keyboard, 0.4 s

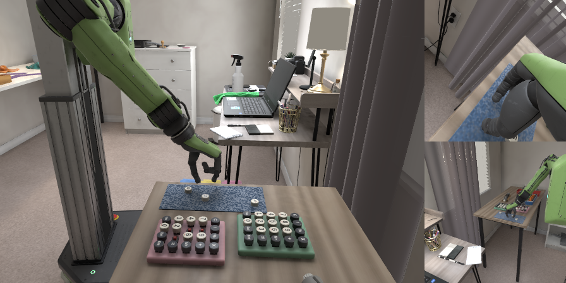R -15 398 727, 0 100 -5, 99 0 16, 16, tips 15 25 125, 15 69 126, 6 43 74, -10 40 66. Base. Camera 434, 0 37 93, 100 -1 0

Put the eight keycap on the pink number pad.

> a21 s9 i11 q21 j4 x1
